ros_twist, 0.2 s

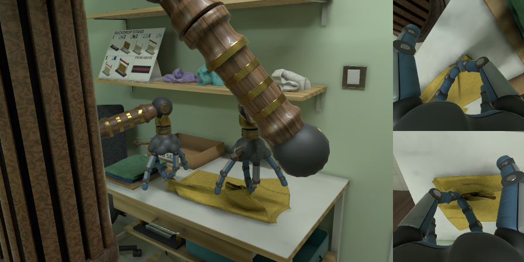R 497 -215 107, 0 0 -100, 68 73 0, 0, tips 0 -10 176, 115 0 177, 0 9 175, -122 0 175. L 461 142 76, 0 0 -100, 3 100 0, 1, tips 0 11 175, 116 0 177, 0 -9 174, -116 0 177. Base. Camera -436 -726 617, 75 59 -28, 61 -79 -4

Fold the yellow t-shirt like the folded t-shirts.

right_twist: {linear: {x: -0.088, y: -0.005, z: 0.033}, angular: {x: 0.00, y: 0.00, z: 0.00}}
right_gripper: {position: 0.000}
right_thumb: {thumb_x: 0.000, thumb_y: 0.000, thumb_z: 0.000}
right_index: {index_x: 0.000, index_y: 0.000, index_z: 0.000}
right_middle: {middle_x: 0.000, middle_y: 0.000, middle_z: 0.000}
right_ring: {ring_x: 0.000, ring_y: 0.000, ring_z: 0.000}
left_twist: {linear: {x: -0.037, y: -0.004, z: 0.007}, angular: {x: 0.00, y: 0.00, z: 0.00}}
left_gripper: {position: 0.000}
left_thumb: {thumb_x: 0.000, thumb_y: 0.000, thumb_z: 0.000}
left_index: {index_x: 0.000, index_y: 0.000, index_z: 0.000}
left_middle: {middle_x: 0.000, middle_y: 0.000, middle_z: 0.000}
left_ring: {ring_x: 0.000, ring_y: 0.000, ring_z: 0.000}
cmd_vel: {linear: {x: 0.000, y: 0.000}, angular: {z: 0.00}}
